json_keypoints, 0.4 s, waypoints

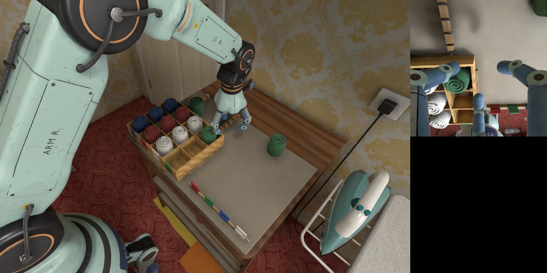R 505 96 138, 0 0 -100, -37 -93 0, 62, tips 0 -39 146, 34 19 147, -33 19 146. Base. Camera 169 -284 684, 35 54 -77, 83 -56 -1
{"arm": {"points": [504.7, 96.0, 258.3, 519.9, 134.1, 138.3, 489.4, 58.4, 138.2], "thumb": [0.0, -39.0, 146.5], "index": [33.8, 19.0, 146.5], "middle": [-33.5, 19.2, 146.3]}, "base": [0.0, 0.0, 0.000]}

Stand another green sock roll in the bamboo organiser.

{"arm": {"points": [623.4, -11.5, 250.5, 639.0, 26.3, 130.5, 608.4, -49.3, 130.4], "thumb": [0.0, -38.7, 146.4], "index": [34.0, 19.0, 146.5], "middle": [-33.7, 19.3, 146.3]}, "base": [-0.1, 0.0, 0.000]}
